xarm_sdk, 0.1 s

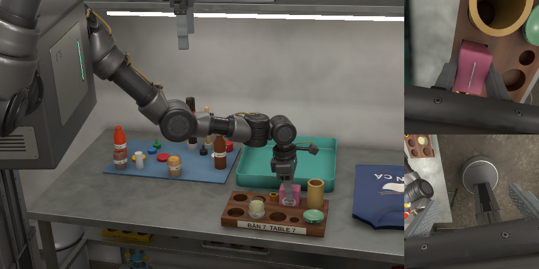R 385 33 657, 0 0 -100, 0 -100 0, 110. L 631 380 64, 14 -2 -99, -19 -98 0, 40. Base. Camera 531 -1203 1004, -9 90 -42, 100 8 -5
right.set_servo_cartesian([385.0, 32.5, 656.6, 180.0, 0.0, 0.0])
right.set_gripper_position(850)
left.set_servo_cartesian([631.3, 380.1, 64.0, -179.9, -7.9, -10.7])
left.set_gripper_position(308)
base.move(0.0, 0.0, 0.0)

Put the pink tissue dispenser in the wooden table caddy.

right.set_servo_cartesian([384.9, 32.7, 656.6, 180.0, 0.0, 0.0])
left.set_servo_cartesian([631.5, 380.3, 63.8, -179.9, -7.9, -10.7])
left.set_gripper_position(407)
base.move(0.2, 0.0, 0.0)
